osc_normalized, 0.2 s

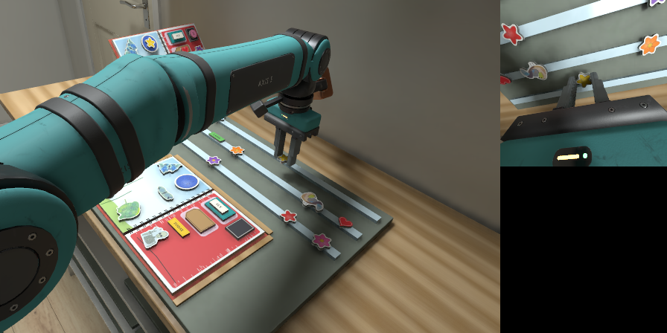R 885 131 76, 1 0 -100, 9 100 0, 28. Camera 345 -199 492, 64 50 -59, 66 -74 9

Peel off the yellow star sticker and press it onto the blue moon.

[-0.286, 0.181, -0.001, 0.000, 0.000, 0.000, 0.98]
